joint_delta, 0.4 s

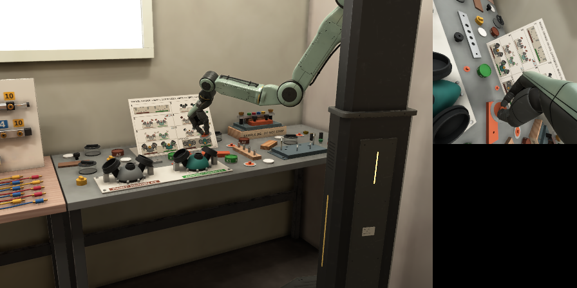R joints -61 23 79 -25 -80 12, 447 475 131, 11 -36 -93, 75 64 -16, 0, tips 19 43 149, 21 70 150, 8 53 79, -14 50 70. Torso joints 793. Base. Camera -1286 729 568, 95 -17 -27, -18 -98 0

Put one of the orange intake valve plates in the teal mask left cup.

R453565420557481390500t501506498i500495499m500500500r500500500
